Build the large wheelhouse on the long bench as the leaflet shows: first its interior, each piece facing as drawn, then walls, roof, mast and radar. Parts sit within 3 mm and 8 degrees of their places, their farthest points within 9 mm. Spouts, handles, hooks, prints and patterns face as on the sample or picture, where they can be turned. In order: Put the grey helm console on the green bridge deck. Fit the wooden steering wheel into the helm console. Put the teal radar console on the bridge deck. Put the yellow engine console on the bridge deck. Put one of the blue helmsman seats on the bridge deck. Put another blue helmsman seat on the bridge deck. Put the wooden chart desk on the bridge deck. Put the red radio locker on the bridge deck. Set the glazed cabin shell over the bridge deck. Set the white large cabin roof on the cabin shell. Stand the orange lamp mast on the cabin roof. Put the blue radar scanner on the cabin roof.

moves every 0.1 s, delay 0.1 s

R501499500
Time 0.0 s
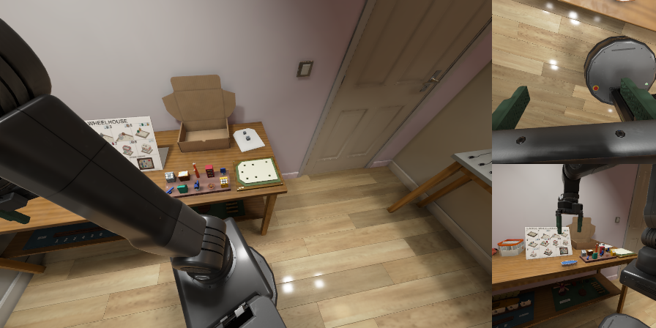C549 R363611305500600500587500550110e443509284

R505501503
R511503508500502500500
R521506517500504500500
R533510526500505500500
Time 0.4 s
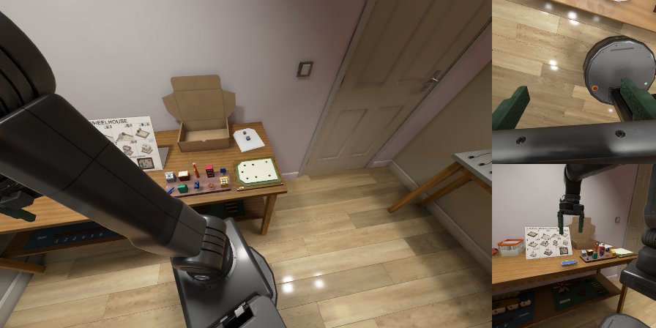C549 R367612308500600500588500548110e444509285

R540512532500506500500
R543513535500506500500
R544514535500506500500
R545514535500507500500
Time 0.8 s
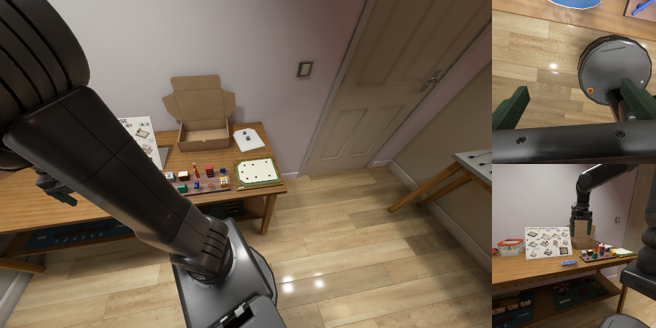C549 R387619324500600499592500539110e453507288

R545514536501507500500
R545514536501507500500
R544514536501507500500
R544514536501507499500
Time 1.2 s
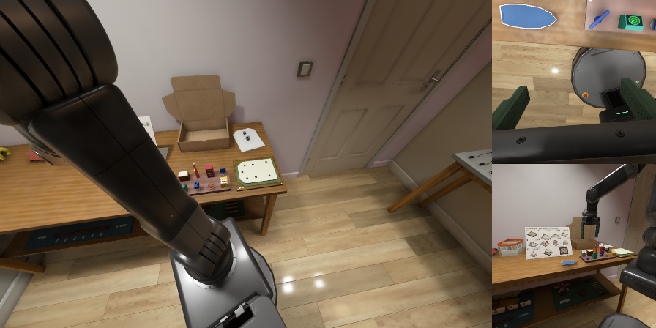C549 R404624337499600499596501529110e457506290

R544515536500506499500
R543514535500506500500
R538512531501506500500
R530509524501505499500
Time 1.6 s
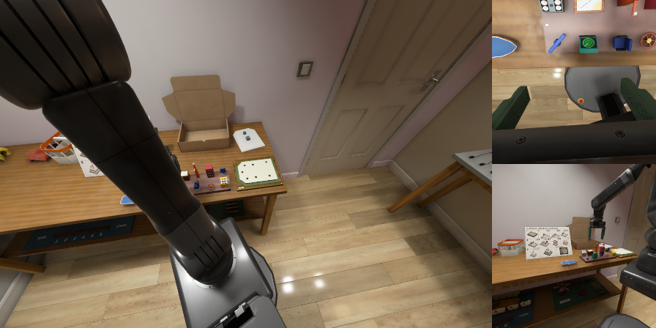C549 R425631354499600499598501519110e458507297

R520506516
R510504509501501499500
R504502504
R502500501
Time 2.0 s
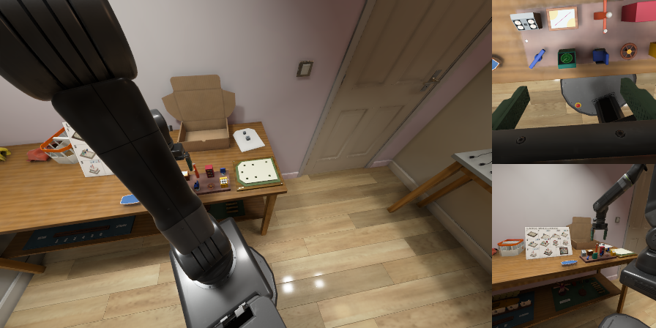C549 R431633359500600500599500516110e458508301

hold
hold
R499500500500501500460
R495504503500501500460
R489509507500500500460
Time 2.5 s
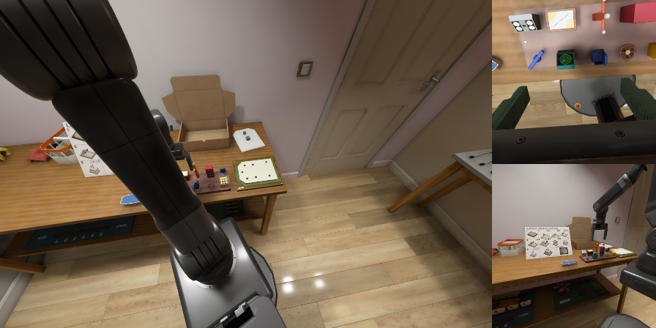C549 R430633359500600500599500515110e457508302

R479518514500500500460
R470526520500500500469
R466530523
R466530523
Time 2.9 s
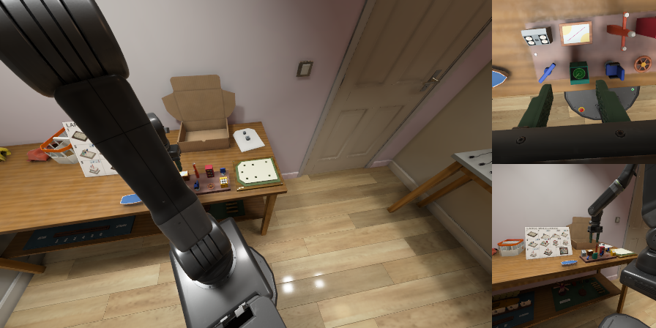C549 R422641365500600500599500515049e448512311

R472525518
R480518513
R488510508
R494504504
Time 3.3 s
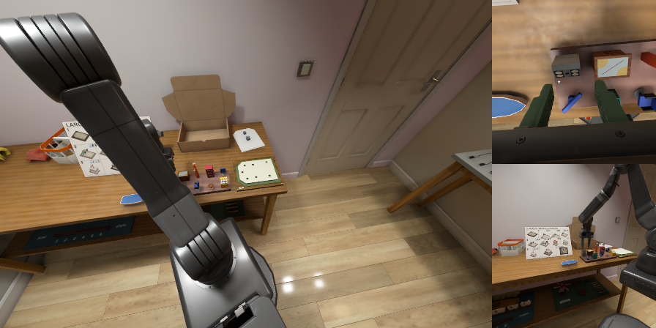C549 R410652373501600500599499515049e435521323

hold
R500500500
hold
hold
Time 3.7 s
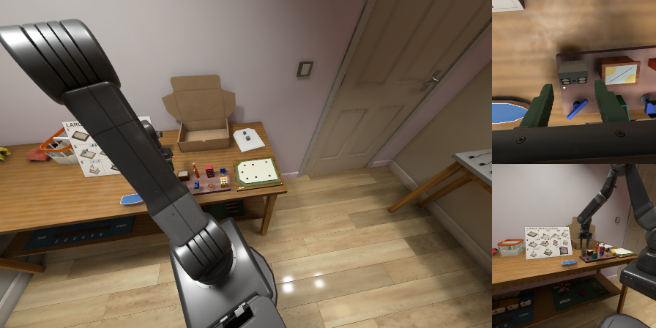C549 R408654375500600500599500515049e433522324

R501499499
hold
R502498499
R502498498
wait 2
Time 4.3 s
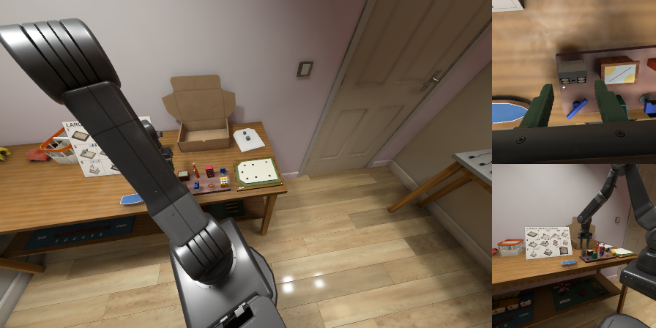C549 R408653374500600500599500515049e434522324

hold
R501505499
R501512499
R500520500
R500525500
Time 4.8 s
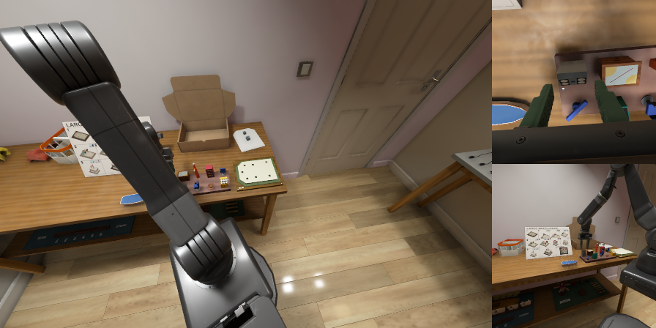C549 R408656374500600500599500515049e432523325

R500522499
R500516499
R501510499
R501505499
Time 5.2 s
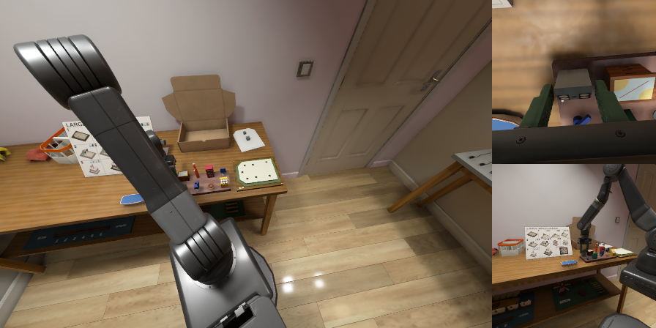C549 R408666374500600500599500515049e427528330

R501501500
R500500500
R500500500500500501460
R501500499500500500460
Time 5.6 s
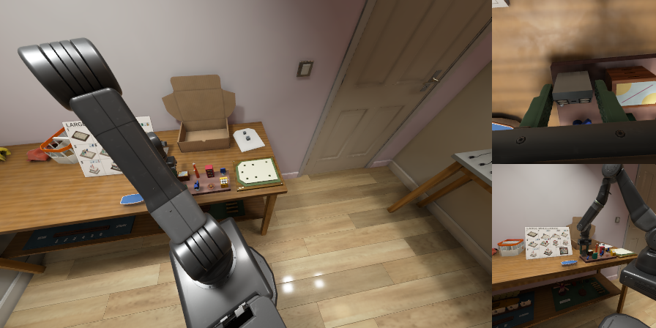C549 R408667374500600500599500515049e427529331

R501499499500500500460
hold
R501499500500500500462
hold
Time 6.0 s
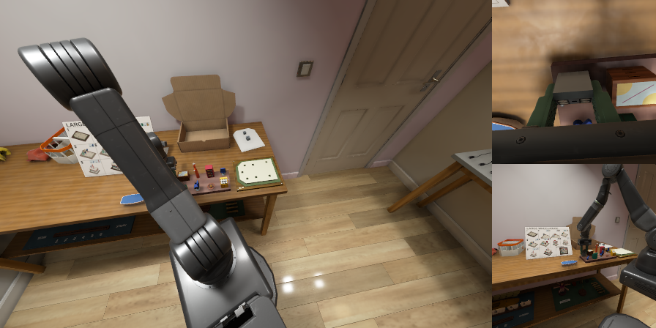C549 R408667374500600500599500515038e427529331

hold
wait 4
R500492499
R500485499
R501479499
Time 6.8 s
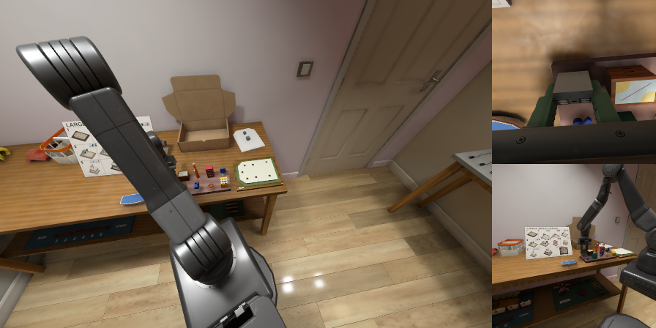C549 R408665374500600500599500515038e427528330

R502475500
R507468500500497500500
R514463501500493500500
R527460502500486500500
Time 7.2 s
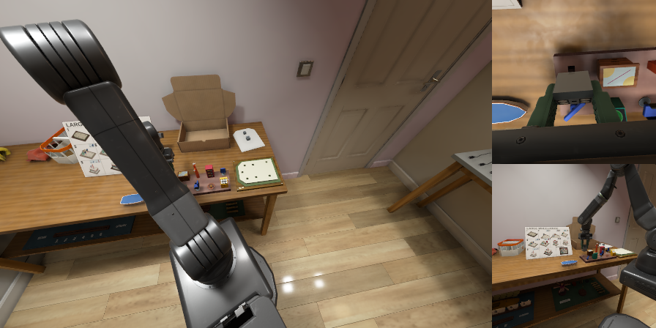C549 R410653374500600500598500519038e434522324

R540460504500479500500
R550465505500475500500
R554473506500473500500
R557483507500471499500
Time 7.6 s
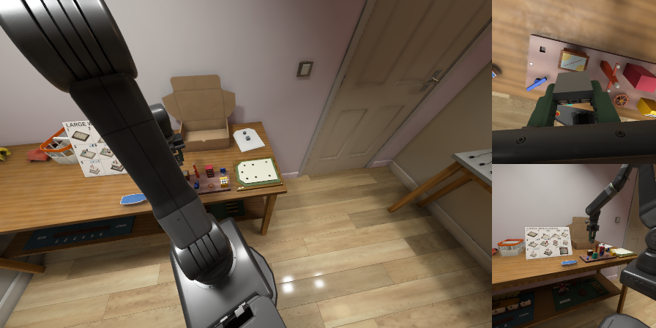C549 R428637376499600500587501550038e449513316

R560493508500470499500
R560503509500470499500
R560512509500471499500
R559518509501472500500
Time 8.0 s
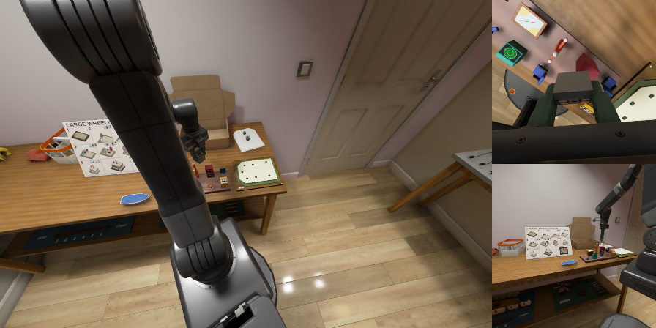C549 R454635380499600499556501583038e460511314

R558522509501472500500
R556525509501473499500
R554528509501474499500
R551530508500475499500
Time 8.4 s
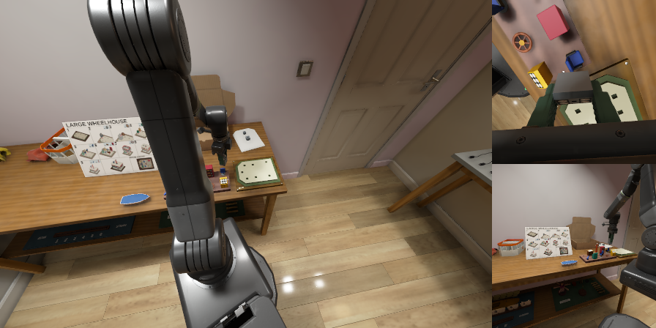C549 R479645384499600500517501599038e468514324

R547532507500477499500
R534531505501483499500
R520527503501490499500
R509518500
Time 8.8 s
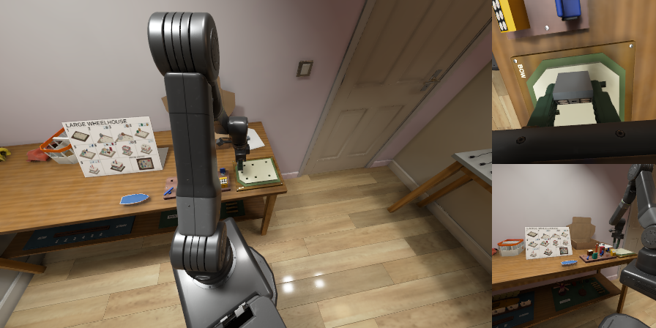C549 R496658386499600500487500599038e476521338

R504510499500498499500
R501504499
hold
R499500499
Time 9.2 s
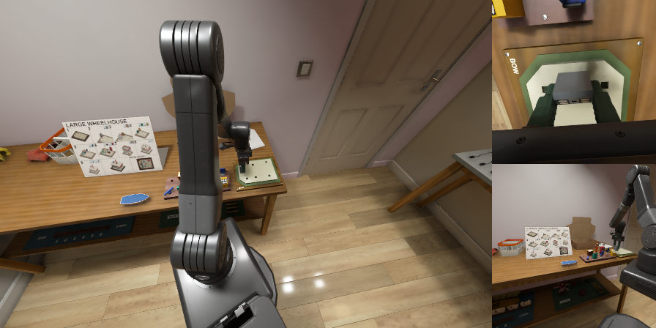C549 R498662387500600500484500599038e478524343

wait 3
R499499499
R498499499
hold
hold
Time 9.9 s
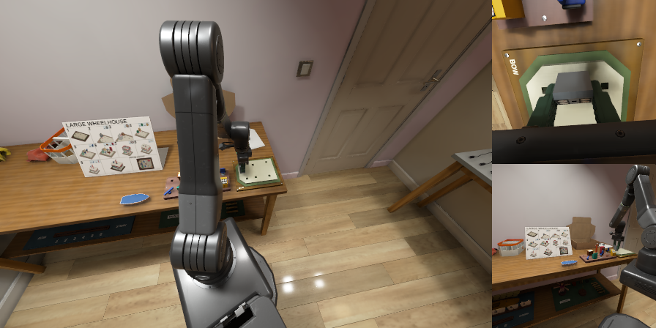C549 R498663386500600499484501599038e478524343

hold
R500503499
R500506499
R500506499501500500500
R499505499
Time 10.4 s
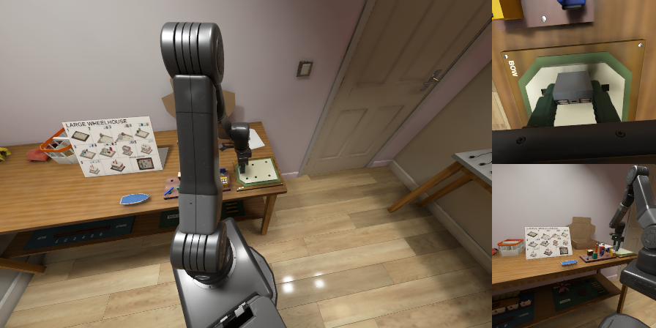C549 R498664386500600500484500599038e478525345

R499506498
R499508499
R499509499
R499508499
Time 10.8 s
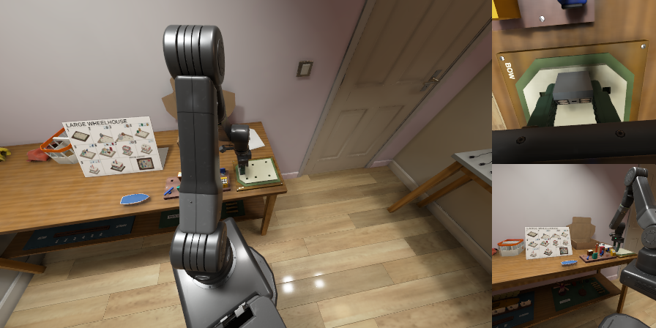C549 R498666387500600501484500599038e478526347

hold
hold
R499504499
R499501499500500500510
R499500499500500500509
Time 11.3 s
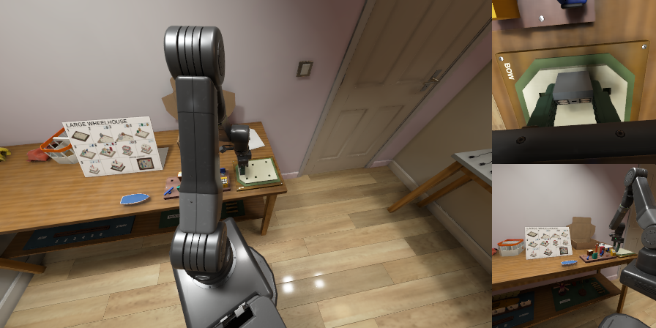C549 R498666387500600500484500599038e478527347

hold
hold
R500498499
R500491499
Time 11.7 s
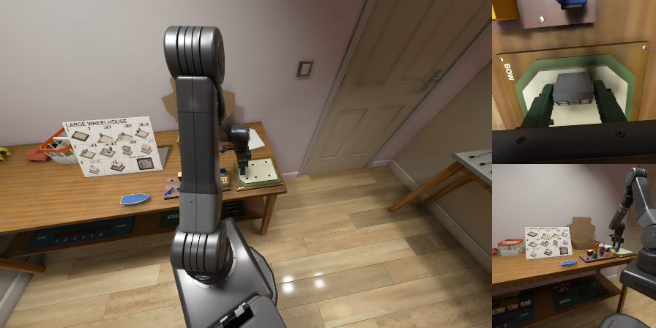C549 R498667386500600500484500599047e478527346

R499482498
R494469496
R486461491
R471469481
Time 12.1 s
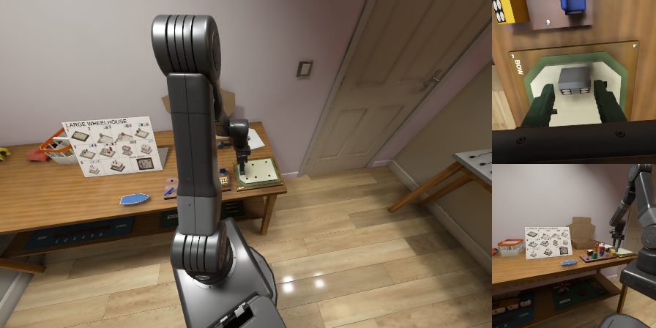C549 R495654385500600500484500599047e476519335

R457485473
R449498469
R448506468
R451514469
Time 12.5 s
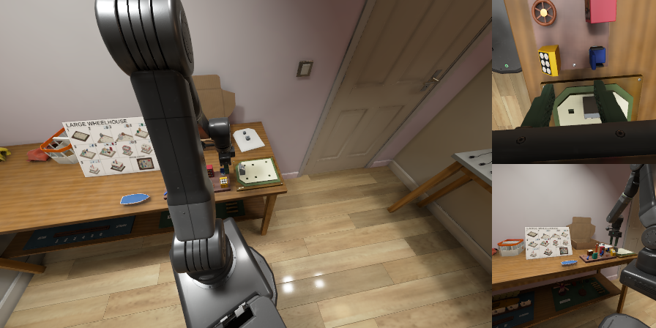C549 R474652372501600500484500599047e465514325

R456520472
R469524481
R483525489
R493520495
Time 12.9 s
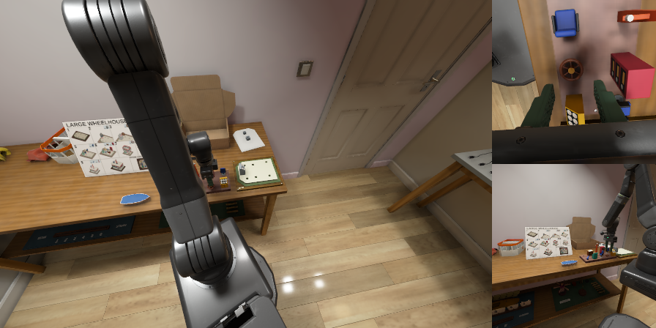C549 R461660364501600500484500599047e457516327

R497511498
R500504499
R500501500500500501500
hold
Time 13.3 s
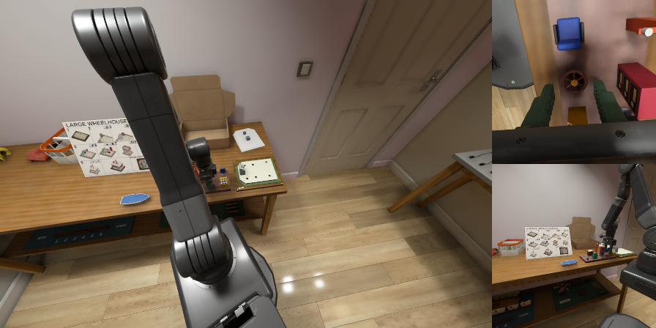C549 R459665364500600500484500599047e454519332

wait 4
R501500499
hold
hold
hold
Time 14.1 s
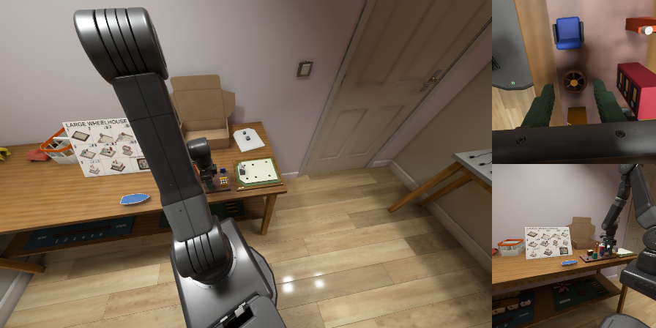C549 R459665364500600500484500599047e454519332

R500505500
R500510500
R500513500
R500513499
R500510499
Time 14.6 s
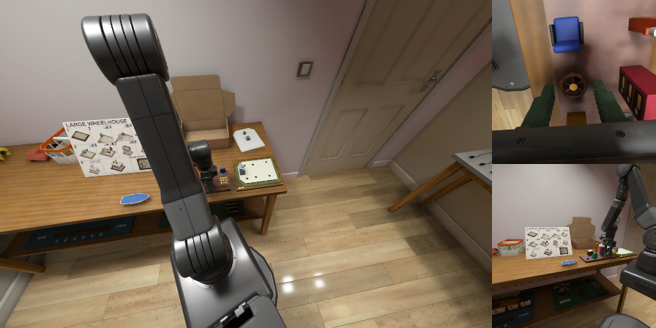C549 R459669364500600500484500599047e452522336

R500505499
R500502499
hold
hold
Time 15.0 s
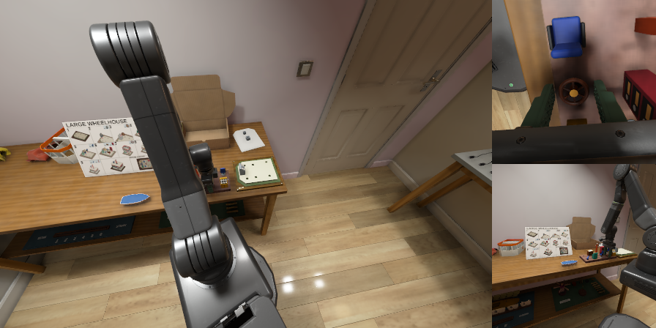C549 R459672364500600500484500599047e451524340

R500499499500500500460
R500499499500500500460
R500500500500500500460
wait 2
R501499499500500500465
hold
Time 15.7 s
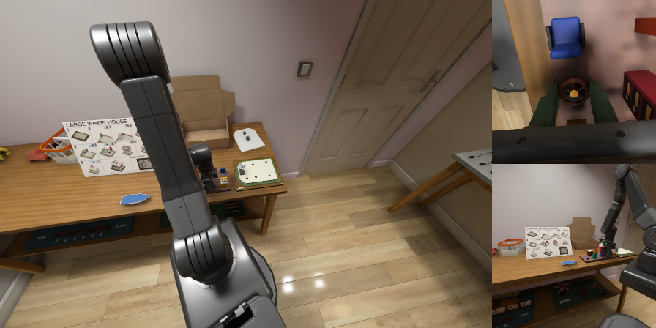C549 R459672364500600500484500599035e451524340

hold
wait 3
R500492499
R500484499
R500478499
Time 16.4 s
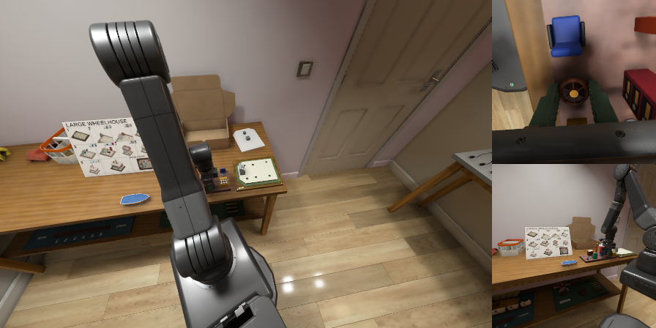C549 R459671364500600500484500599035e452523338

R501474500
R506468502500500502500
R514466506499501506500
R528473513498501512500
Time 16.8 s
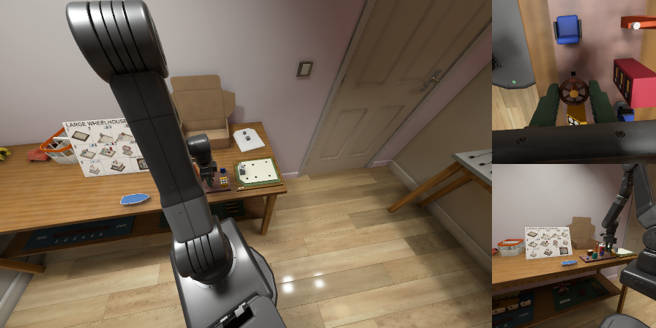C549 R461657365497600500485500599035e461514324

R541483520497500518500
R548492524496500521500
R550497525496499521500
R550498524497499521500
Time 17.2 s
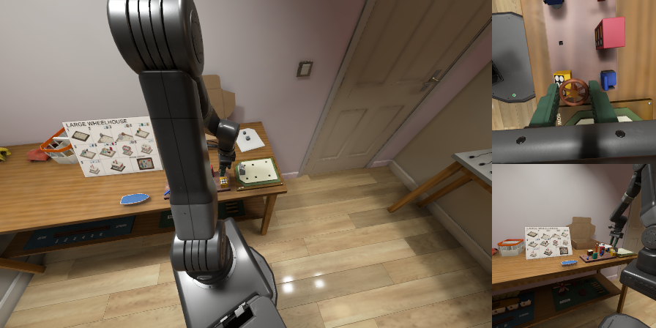C549 R479650374469595495485500599035e480517332

R549498523497500522500
R547501523496500522500
R541504521497500520500
R522511514498500515500
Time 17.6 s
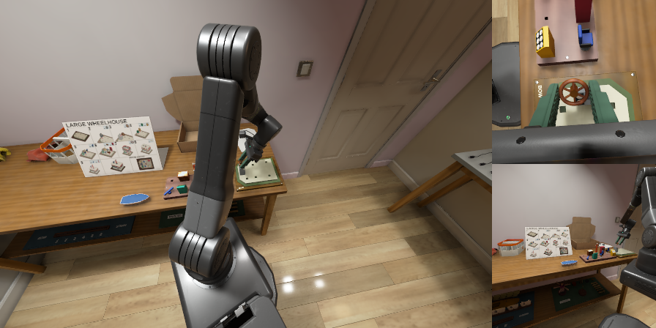C549 R499650383443582491485500599035e498527343

R502517506498500510500
R494514502499500505500
R494508500
R496503498
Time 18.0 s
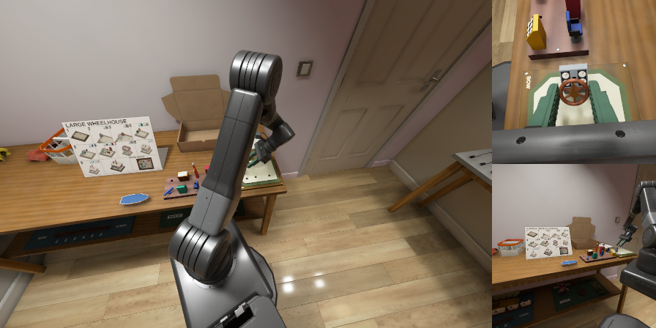C549 R503656387430570489485500599035e508539352

hold
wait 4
R499499499
hold
hold
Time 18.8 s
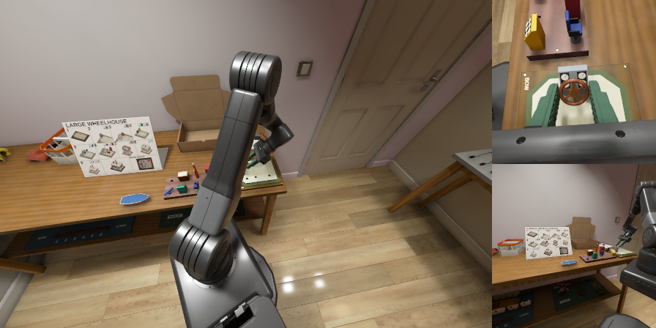C549 R503657387430571489485500599035e508539352

hold
R497502498
R494504498
R494504499
R496503499501500499500
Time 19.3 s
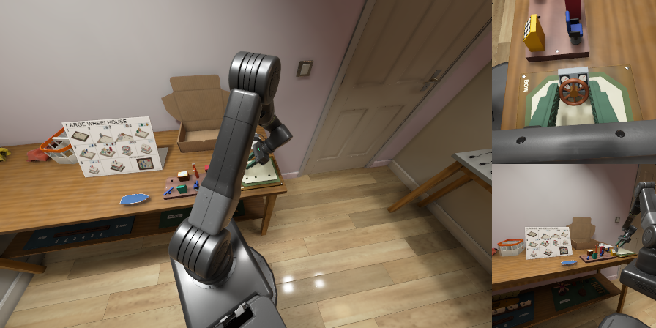C549 R501658387430571489485500599035e507539353

R497503498
R496502498
hold
R498501499
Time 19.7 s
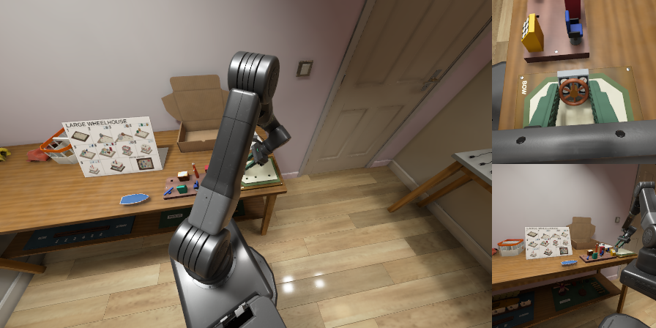C549 R500659387430571490485500599035e507539353

hold
hold
R498502499
R496504499
R495504498
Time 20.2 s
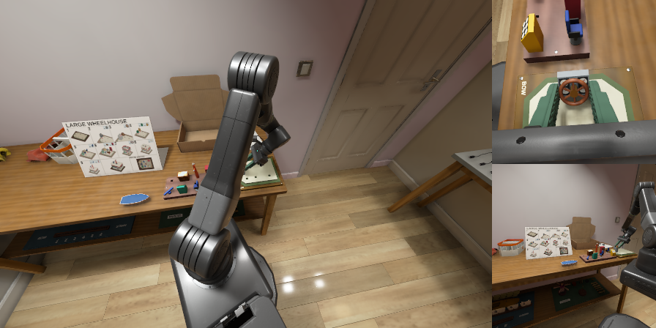C549 R499660387430571490485500599035e507539353

R496503498
R496503499
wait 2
R498502499
R499500499500500500510
R499500499500500500509
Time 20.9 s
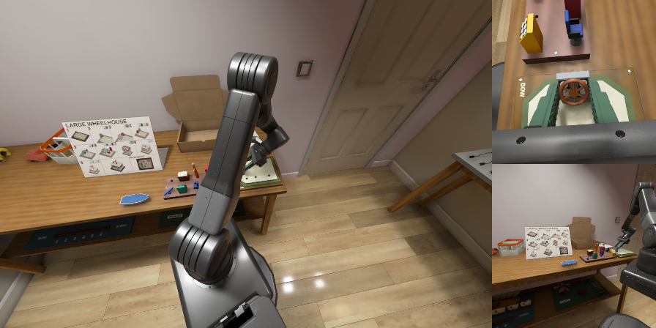C549 R499660387430571490485500599035e506540354

hold
hold
hold
hold
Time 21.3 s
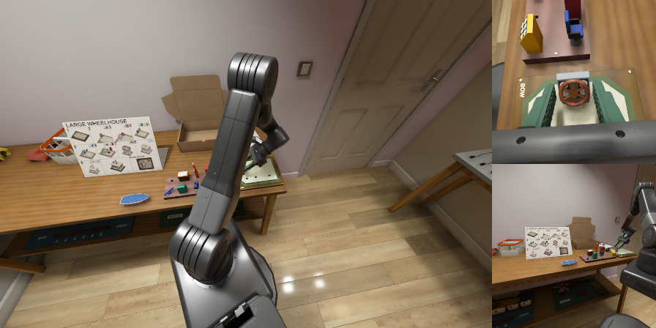C549 R498661387430571489485500599044e506540354

R501498499
R506493500
R511485501500500499500
R511473498501500496500
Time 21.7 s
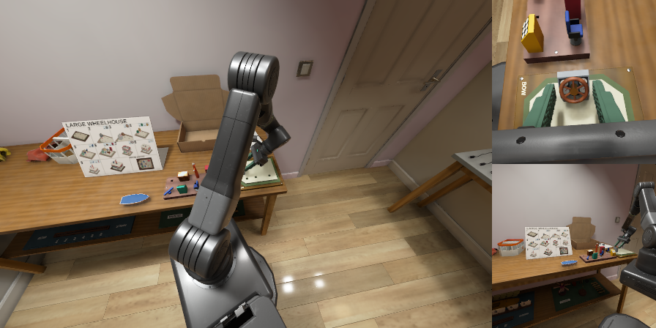C549 R501657387431571489485500599044e507538352

R504464493501500492500
R480473487502500488500
R455489482502500486496
R444497479502500486500
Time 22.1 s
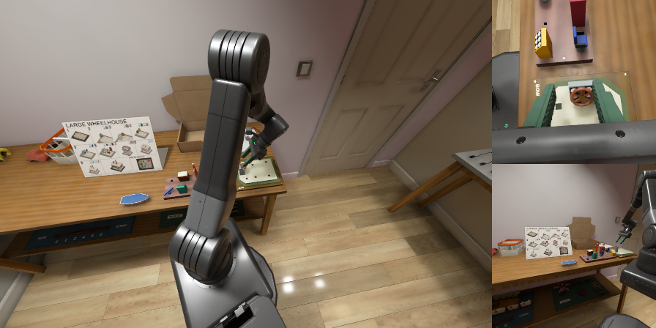C549 R493647382444582491485500599044e494524340

R444499479502500486500
R445500479502500485500
R444499479503500485500
R444499479503500486500
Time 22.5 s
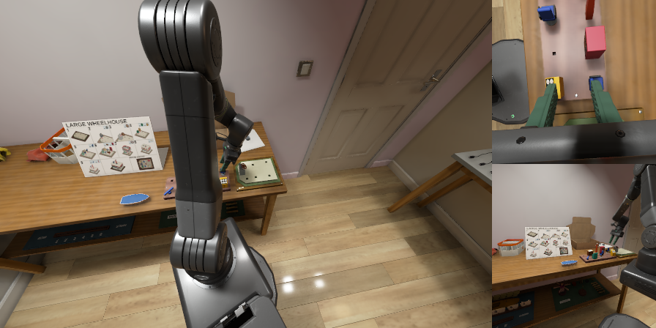C549 R471647374461592494485500599040e479517330

R444499478502500486500
R444499479502500486500
R444499479502500486500
R446504480502500487500
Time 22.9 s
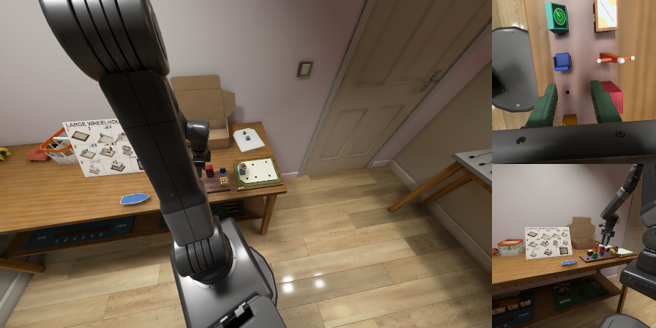C549 R443647365486599497485500599040e458511315

R450511482502500488500
R465520487501501492500
R480524492501501496500
R492519496500500498500
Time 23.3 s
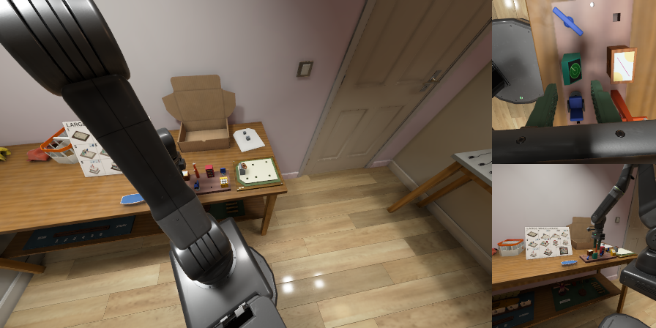C549 R428653359499600500485500599040e446514315

R498511499
hold
R501501499
hold
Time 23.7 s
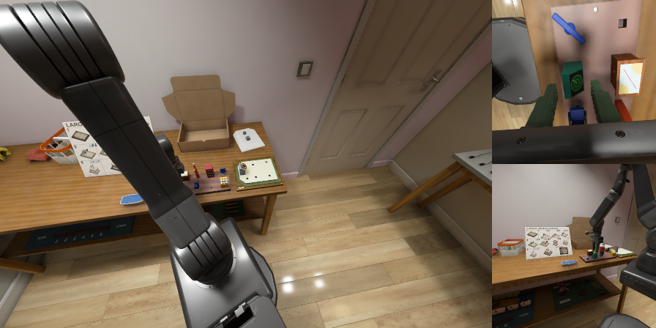C549 R426657359500600500485500599040e441517318

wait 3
R501500500
R502500500
hold
hold
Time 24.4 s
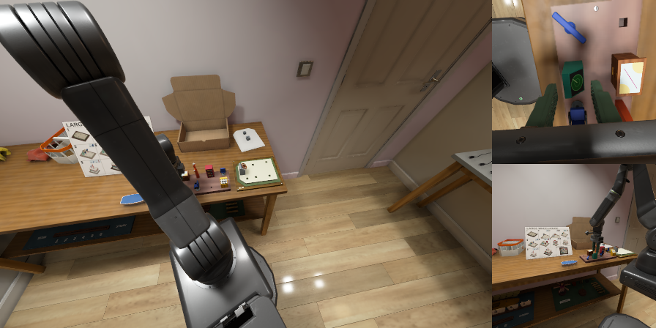C549 R427658359500600500485500599040e441517319

hold
R500508500
R500516500
R500521500
R501522499
